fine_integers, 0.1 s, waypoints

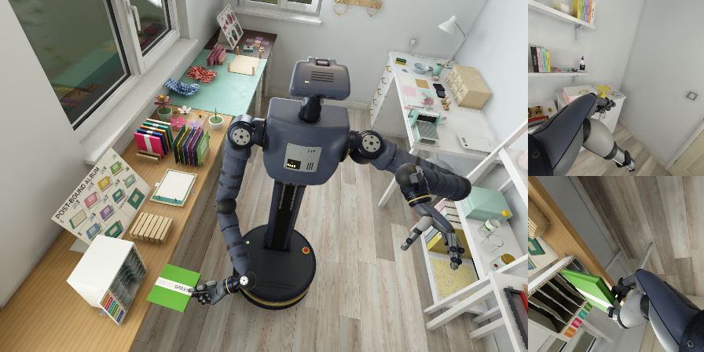R 496 -350 107, 34 -91 22, -2 -24 -97, 10, tips 15 34 124, 24 60 125, 7 58 125, -10 42 56, -22 42 51. L 494 330 596, 78 -23 -58, -41 -89 -20, 96, tips 15 12 123, 21 -106 124, 4 -106 125, -13 -107 122, -28 -104 102. Base. Camera 910 -109 1263, -68 -2 -74, -11 99 8
49621,-34974,10703,-4239,18025,-22862,1018,1549,3370,12391,2397,5984,12490,670,5792,12487,-985,4249,5612,-2204,4205,5061,49377,33003,59551,26781,-7292,14356,9600,1503,1197,12309,2111,-10565,12424,400,-10619,12530,-1255,-10690,12154,-2815,-10437,10222,0,0,0

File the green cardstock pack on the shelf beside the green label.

49823,-40962,11119,-5091,17265,-22741,0,1401,5065,11791,2243,5104,12194,616,5075,12179,-994,4267,5606,-2138,4127,5092,49278,32998,59580,26776,-7291,14366,9600,1500,1195,12310,2112,-10563,12425,400,-10616,12531,-1257,-10691,12154,-2816,-10435,10223,64,0,-2
